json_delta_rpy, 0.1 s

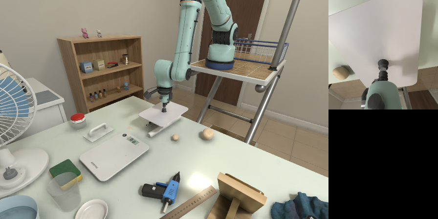R 744 -97 87, 0 0 -100, -1 -100 0, 0. Camera 1268 334 471, -68 -56 -48, -64 77 2

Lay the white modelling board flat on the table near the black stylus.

{"arm": {"position": {"x": -0.3, "y": -23.9, "z": -0.6}}}
